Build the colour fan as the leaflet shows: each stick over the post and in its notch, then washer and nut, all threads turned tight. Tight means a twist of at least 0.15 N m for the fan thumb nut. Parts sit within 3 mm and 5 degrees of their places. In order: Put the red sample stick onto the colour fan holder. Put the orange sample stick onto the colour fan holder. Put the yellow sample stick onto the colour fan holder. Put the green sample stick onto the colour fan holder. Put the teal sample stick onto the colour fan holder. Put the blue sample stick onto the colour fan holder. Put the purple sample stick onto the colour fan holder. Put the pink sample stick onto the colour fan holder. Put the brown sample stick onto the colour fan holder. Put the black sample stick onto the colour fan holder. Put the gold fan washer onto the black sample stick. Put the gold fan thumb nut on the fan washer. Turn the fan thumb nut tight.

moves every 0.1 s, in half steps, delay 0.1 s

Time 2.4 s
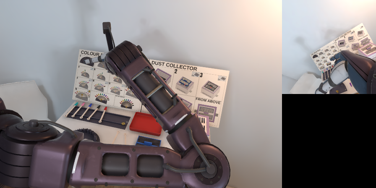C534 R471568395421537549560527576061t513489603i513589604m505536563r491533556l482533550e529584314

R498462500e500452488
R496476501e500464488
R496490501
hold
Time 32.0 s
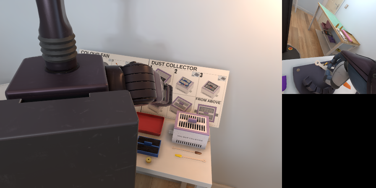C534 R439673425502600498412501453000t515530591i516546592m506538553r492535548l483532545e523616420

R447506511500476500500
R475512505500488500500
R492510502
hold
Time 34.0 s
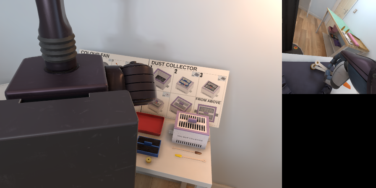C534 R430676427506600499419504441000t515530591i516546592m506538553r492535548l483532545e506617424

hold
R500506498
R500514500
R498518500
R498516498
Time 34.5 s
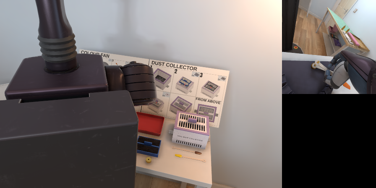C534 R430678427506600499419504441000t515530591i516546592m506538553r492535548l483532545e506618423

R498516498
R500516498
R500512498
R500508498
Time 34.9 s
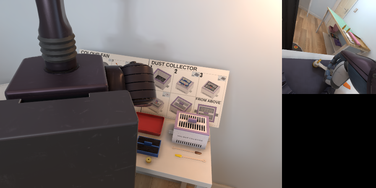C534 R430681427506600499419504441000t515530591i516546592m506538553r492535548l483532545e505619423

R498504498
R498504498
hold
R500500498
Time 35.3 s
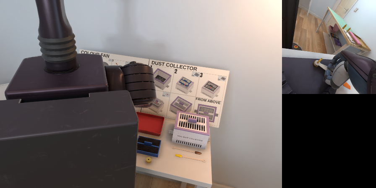C534 R430682427506600499419504441000t515530591i516546592m506538553r492535548l483532545e505620422

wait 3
Rt500503499i500498499l499500500
Rt500499500i500499500l500500501
Rt500498500i500502500l501500500
Rt500495500i500505500l501500500
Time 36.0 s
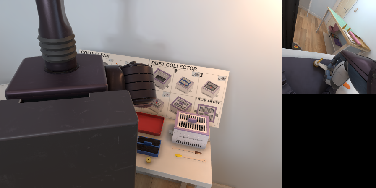C534 R430682427506600499419504441000t515529591i516546592m506538553r492535548l483532546e505620422

Ri499508500m500499502r500500502l500500501
Rt500497500m500500505r500500503l499500503
Rm500500505l500500502
Rm500500505r499500502
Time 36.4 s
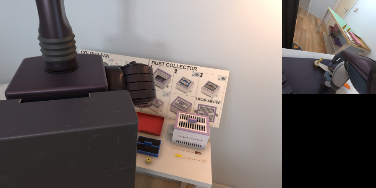C534 R430682427506600499419504441008t515525591i515554592m506537557r492534551l482532548e505620422

R498490498m500500504r499500502l500500501
R498474498m500499504e506484511
R507458496r500500502
R524448495500498500500l500501501
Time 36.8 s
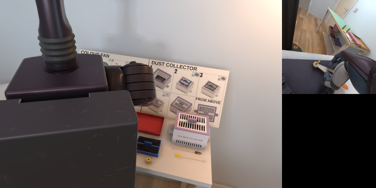C534 R430679427506600499419504441008t515525591i515554592m506536561r491534553l482532549e505619423

R551454488500492500500r500500502
R584472483500488500500
R607492476500486500500l500500501
R619500473500484500500
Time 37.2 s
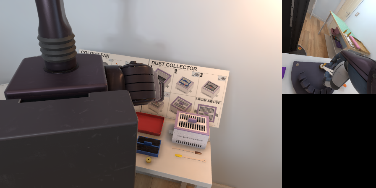C534 R445672424505600500423504436008t515525591i515554592m506536562r492534555l482533550e521613423

R619500473500482500500r500499501
R619500473498482500500
R617500474498482500500e588464463
R621500475500480500500
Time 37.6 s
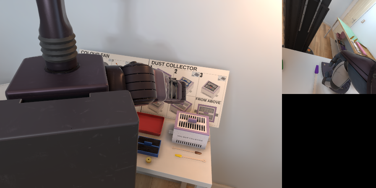C534 R469672419504600501431503427008t515525591i515554592m506536562r492534556l482532550e539608416

R619500475500480500500
R618500476500480500500
R619500475500480500500
R621500475500480500500
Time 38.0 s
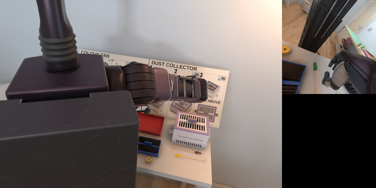C534 R492672415503600502442504419008t515525591i515554592m506536562r492533556l482532550e554600407

R619500473500480500500
R619500475500480500500
R619500475500480500500
R618500476500480500500
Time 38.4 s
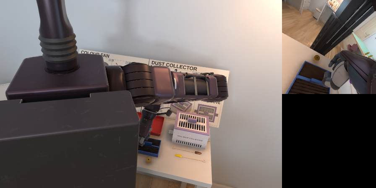C534 R516672410502600503453503412008t515525591i515554592m506536562r492533556l482532550e565591396

R619500475500480500500
R619500475500480500500
R619500475500482498500
R619500475502482498500
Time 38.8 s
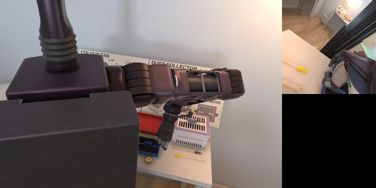C534 R540672406501600503465503406008t515525591i515554592m506536562r492533556l482532550e570582388

R616502478502484500500
R614510477500484500500
R594526481500486500500
R561546487500490500500
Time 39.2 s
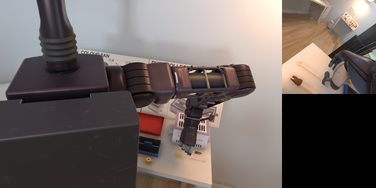C534 R562674401500600504475504403008t515525591i515554592m506536562r492533556l482532550e572578384

R529554494500494500500
R508550498500496498500
R500534500
hold
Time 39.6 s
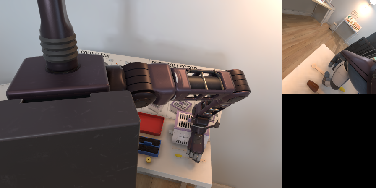C534 R566684401500600503478503403008t515525591i515554592m506536562r492533556l482532550e570584387

R498504500
hold
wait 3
R496498501
hold
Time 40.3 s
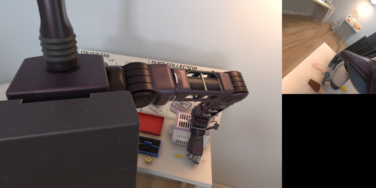C534 R566685401501600503478503403008t515525591i515554592m506536562r492533556l482532550e570585387

hold
R498498500
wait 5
Re502508489
hold
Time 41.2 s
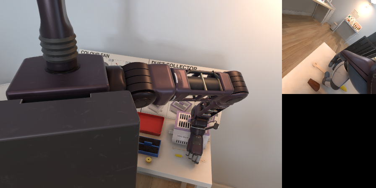C534 R566684401501600504478504403008t515525591i515554592m506536562r492533556l482532550e570585387

Re503512483
hold
Re501512487
Re501512485
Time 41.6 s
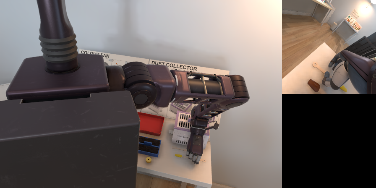C534 R566684401501600503478504403008t515525591i515554592m506536562r492533556l482532550e570587384

Re501516485
Re501518484
Re501518477
R501498496500506500500
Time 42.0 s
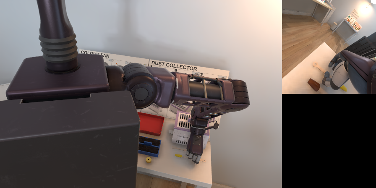C534 R566684401501600503478503403008t515525591i515554592m506536562r492533556l482532550e571590381

R507496484500516500500
R516494470498530500500
R525492454498546500500
R530490449496560503500
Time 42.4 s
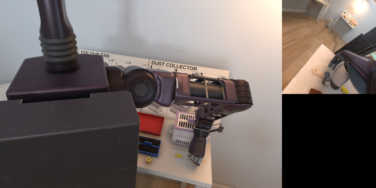C534 R568684397501600502464502407008t515525591i515554592m506536562r492533556l482532550e572588380

R528490449496568503500
R523490461496574503500
R514492477496576503500
R501494496496576503500
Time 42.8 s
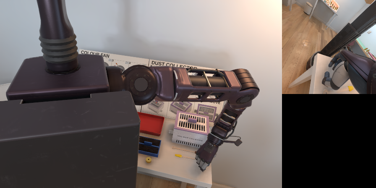C534 R574682387500600500422499438008t515525591i515554592m506536562r492533556l482532550e573580381

R486496513499576504500
R477498525499568504500
R476498532499554504500
R476498532501540504500
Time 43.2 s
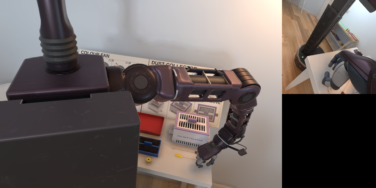C534 R571682391497600499402497478008t515525591i515554592m506536562r492533556l482532550e573580380

R479498527500534502500
R479498527500536502500
R472496541500542502500
R465498548500548502500e504514458
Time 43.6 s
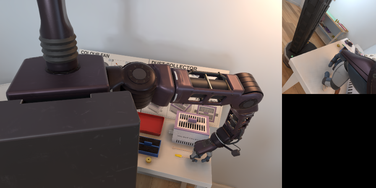C534 R567682398495600500400495503008t515525591i515554592m506536562r492533556l482532550e574581375

R470502541500540502500e502522461
R479508529502526502500
R489508515
hold
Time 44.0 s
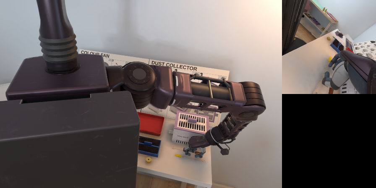C534 R563683404494600501403494522008t515525591i515554592m506536562r492533556l482532550e574584370

hold
R498498498
hold
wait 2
R498502498
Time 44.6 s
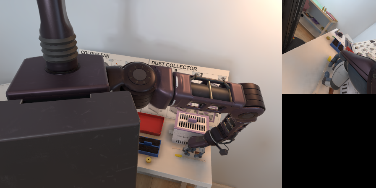C534 R562683404494600502403494522008t515525591i515554592m506536562r492533556l482532550e574585369

R498504498e498512492
R498506498e498516488
R498506498e497518486
R496506499e497518486
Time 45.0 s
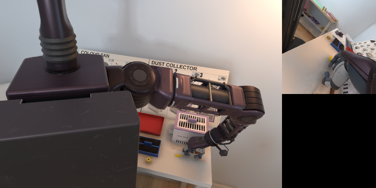C534 R562685404494600502403494522008t515525591i515554592m506536562r492533556l482532550e573587367

R496506499e498516488
Re498516490
R498504500
R498504500
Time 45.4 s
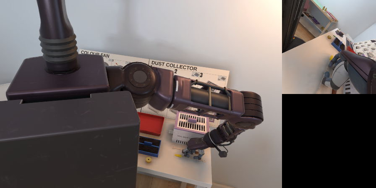C534 R562686403494600502403494522008t515525591i515554592m506536562r492533556l482532550e573590365

R498506500e496516491
R498498500e500502500
hold
R498498500
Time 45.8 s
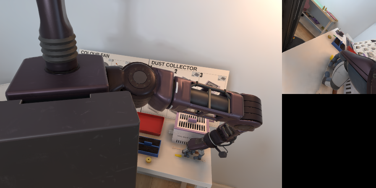C534 R562686404494600502403494522008t515525591i515554592m506536562r492533556l482532550e573590365

hold
hold
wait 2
R497500495
R496500489498502500500
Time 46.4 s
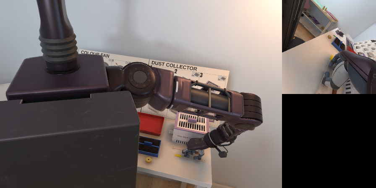C534 R562686403494600502403494522007t515525590i515554592m506536562r492533556l482532550e573590365

R495502485
R493504485
hold
R497502495
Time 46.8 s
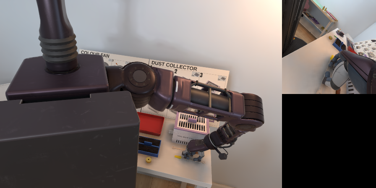C534 R562686401494600501403494523007t514526590i515554592m506536562r492533556l482532550e573590364

hold
hold
R498502498
R498498500t501499502
R498492500500498500500
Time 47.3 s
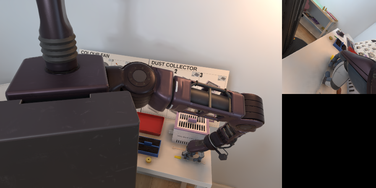C534 R562686401494600501403494523006t514526590i515554592m506536562r492533556l482532550e573590364

R498486500500494500500t501498502
R498484498500482500500e500496498
R498488498500468498500t500500499e498510498
R500492500500452498500e495522505
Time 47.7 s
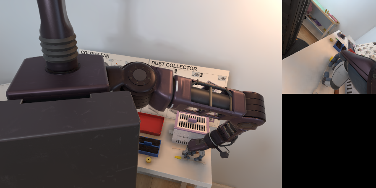C534 R562684400494600500401494512008t515524591i515554592m506536562r492533556l482532550e573589364

R502494500499440496500e494520522
R504496499499434496500e496508538
R504496499499430496500
R504496499502428498500
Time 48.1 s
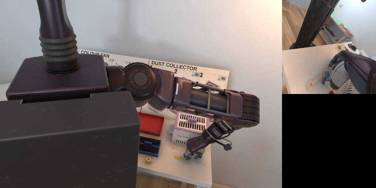C534 R563684400497600498405496470007t515525590i515554592m506536562r492533556l482532550e572591369

R504496497502428498500
R504498497502430498500e495502534
R504500497502430498500e495496534
R504498497502430498500e496492529
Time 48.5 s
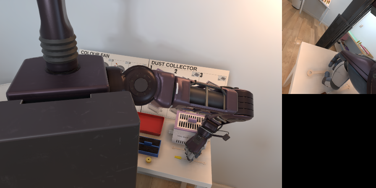C534 R564683400499600499430498429007t515525590i515554592m506536562r492533556l482532550e572591376

R504498497502430498500e497496523
R504498497502438498500e497494523
R504498497502446500500
R502504498502462500500
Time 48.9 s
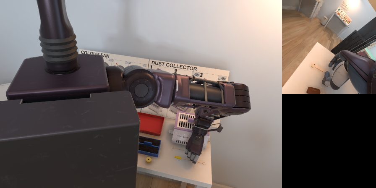C534 R565683399500600500466500406007t515525590i515554592m506536562r492533556l482532550e571590380

R502510498500478500500
R500510498500490498500
hold
hold
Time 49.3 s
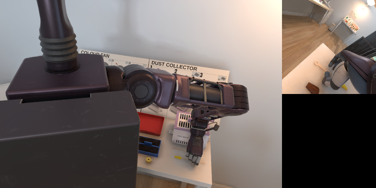C534 R565685399500600500477500403007t515525590i515554592m506536562r492533556l482532550e571591380

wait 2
R498502500500502500500
R500504500e499504504
R500506500500502502500e498506509
R500506500e498506509
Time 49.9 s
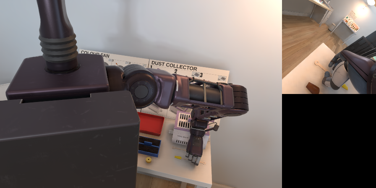C534 R566686399500600500476500403007t515525590i515554592m506536562r492533556l482532550e570592380

R498506500
R496504501
R498504500
R498504500
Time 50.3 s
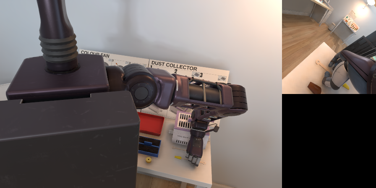C534 R566687399500600500475500403007t515525590i515554592m506536562r492533556l482532550e570593381

R498500500
R498498500
hold
hold
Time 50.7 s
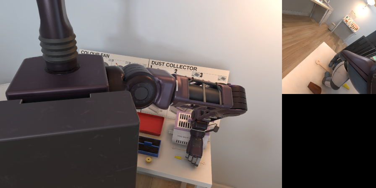C534 R566687399500600500475500403007t515525590i515554592m506536562r492533556l482532550e570592381

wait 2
Ri500499500
Rt499504500i500495500
Rt500504500
Rt500504500i501495500
Ri501495500
Rt500502500i501495500
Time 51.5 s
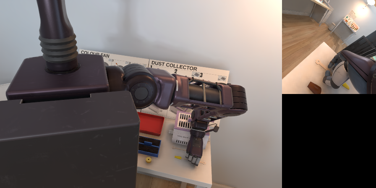C534 R566687399500600500475500403001t515529590i515549592m506536562r492533556l482532550e570592381

Rt500502500i500495500
Rt500499500i500499500
Rt500502498i500498498r500500499l501500499
R498502500t501505497i501496497m500500498r500500497l501500498
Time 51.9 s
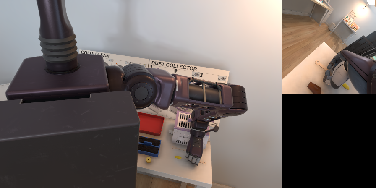C534 R566687399500600500475500403000t515529591i516545592m506536562r492533556l482532550e570592381

Rm500500497
R498502500t501506498i501495498l501500498
Rm500500497r500500498l501500498
Rm500500497r500500498
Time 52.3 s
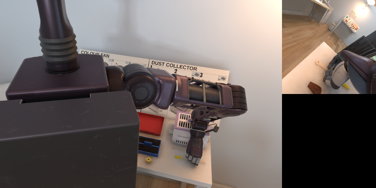C534 R566687399500600500475500403000t515529590i516546591m506536559r492533553l483533548e570593381

Rr500500498l500500498
Rm500500497r500500498l500500498
hold
Rm500500497r500500498l500501498
hold
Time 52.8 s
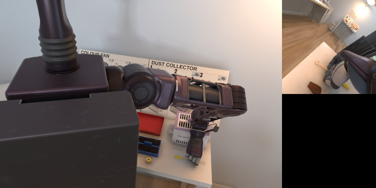C534 R566687399500600500475500403000t515529590i516546592m506536554r492533549l482533545e570593381

hold
Rm500501499r500501499l501499501
Ri500496498
hold
Ri501496498
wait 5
R498496500
R500492498
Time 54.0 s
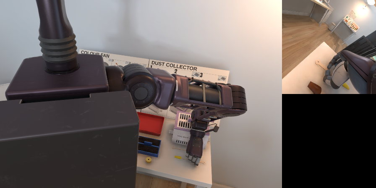C534 R565687399500600500475500403000t515530591i516546592m506537553r492534549l483532545e570593381

R500486498l500499501
R498482498
R496478501
R498480500
